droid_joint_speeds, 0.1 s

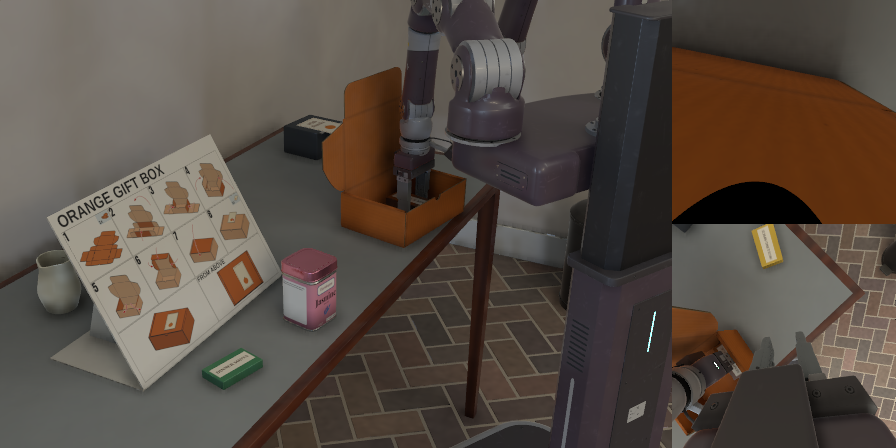R joints -10 13 49 103 24 -10 -8, 445 -135 942, 41 1 -91, -10 -99 -5, 34. L joints -21 60 17 92 1 11 39, 422 47 798, 0 0 -100, 32 -95 0, 60. Torso joints 777. Base. Camera -974 1167 1579, 76 -49 -43, -55 -84 0

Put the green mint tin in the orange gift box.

[0.00, 0.00, 0.00, 0.00, 0.00, 0.00, 0.00, 0.64, 0.02, -0.15, 0.00, 0.11, 0.00, 0.03, -0.02, 0.27, 0.000, 0.000, 0.000, 0.00]
